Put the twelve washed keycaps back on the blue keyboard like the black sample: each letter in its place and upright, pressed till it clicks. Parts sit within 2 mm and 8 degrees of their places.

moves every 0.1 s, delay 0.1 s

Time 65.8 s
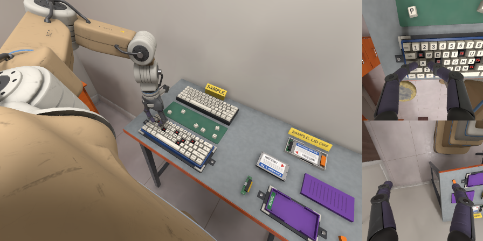C550 R629588203500600500434500575126t500426646i500574647e604496158 L475630356500600500581500442018t500517646i500483647e428537351 E548550

L500497498t500495500i500506500
Lt500495500i500506499
L499497499t500495500i500506499
Lt500495500i500505500
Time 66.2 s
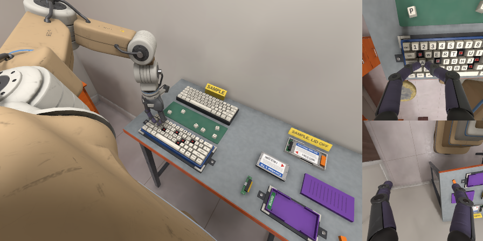C550 R629588203500600500434500575126t500426646i500574647e604496158 L475629356500600500581500442003t500510646i500491646e428537351 E548550

L500499499t500495500i500505500
L500501499t500499500i500501500
L499502499t500493497i500510495
L499504499t500485492i500522488
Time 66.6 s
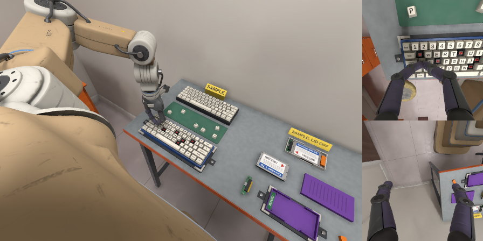C550 R629588203500600500434500575126t500426646i500574647e604496158 L476630356500600500581500442000t500507646i500494646e428537352 E548550

L499506499t500483492i500524487
L500507499t500491496i500514494
L500509499t500484492i500523488
L500510499t500478487i500531480
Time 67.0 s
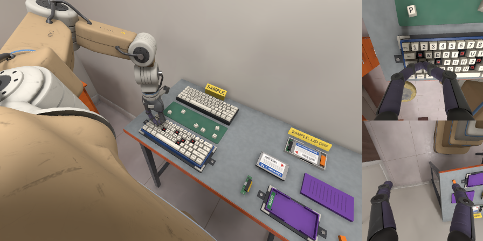C550 R629588203500600500434500575126t500426646i500574647e604496159 L476631356500600500581500442000t500506645i500495645e429538352 E548550

hold
L499508500i500531481
hold
L499506500t500479488i500530482
L499496500t500487492i500520489
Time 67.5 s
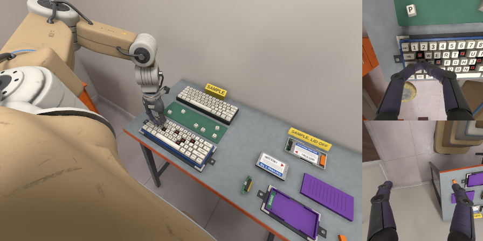C550 R629588203500600500434500575126t500426646i500574647e604496159 L476631357500600500581500442000t500506645i500495644e429538353 E548550

L500485502t500502498i500501498
L505483512500498500500t500514501i500487501
L512490524500495500500t500514501i500485502
L519501538500493500500
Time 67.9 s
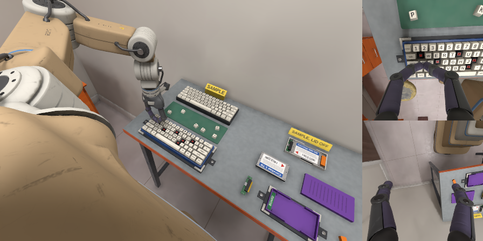C550 R629588203500600500434500575126t500426646i500574647e604496158 L477627359500600500582500443008t500514645i500490645e430536352 E548550

L523509545500491500500
L521516543501492500500e539501510
L517520534501494500500
L509516520
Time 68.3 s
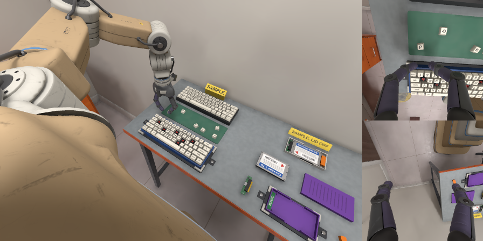C550 R629588203500600500434500575126t500426646i500574647e604496158 L486632376500600499588500453024t500521646i500481647e445537356 E548550

L502508506
L499502500
L499499499501499500500
L500499499
